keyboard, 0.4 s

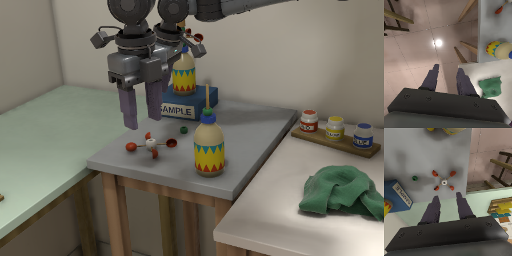R -100 401 1141, -25 97 8, -38 -2 -92, 40. L -104 348 843, 0 100 0, 73 0 68, 44. Base. Camera 571, -2 40 91, 100 4 0

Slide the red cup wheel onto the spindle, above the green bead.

R> a24 f82 w20 e12 l2
